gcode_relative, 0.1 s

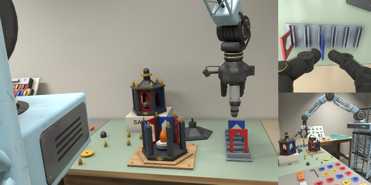R 738 -455 152, 12 -2 -99, 98 -15 12, 12, tips 0 -19 176, 30 124 157, 0 17 178, -30 122 159. Camera -205 -253 423, 97 13 -20, 12 -99 -8

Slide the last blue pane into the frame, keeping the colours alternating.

G91 G1 X-0.1 Y-0.3 Z-2.8 A0.0 B0.0 C0.0 S12.4
